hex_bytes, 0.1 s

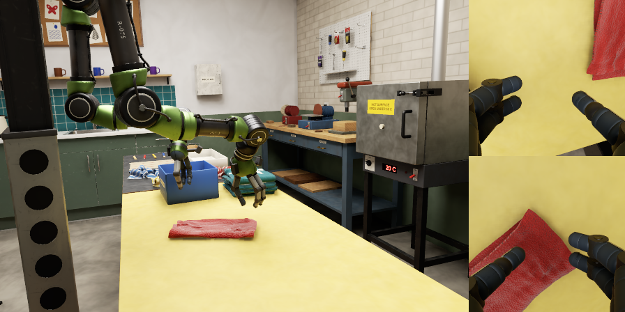R 36 336 1077, 16 99 -4, 72 -14 -68, 45, tips 0 -31 145, 12 30 147, -12 30 146. L -197 301 1225, 6 100 -3, -16 -2 -99, 52, tips 0 35 146, 12 -34 147, -12 -34 147. Base. Camera 1227, -1 17 99, 100 4 0

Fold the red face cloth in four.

7DC81A7FE802827742A598008008008008008008008008007FD7D77DF81B81480396A800800800800800800800800800800800800
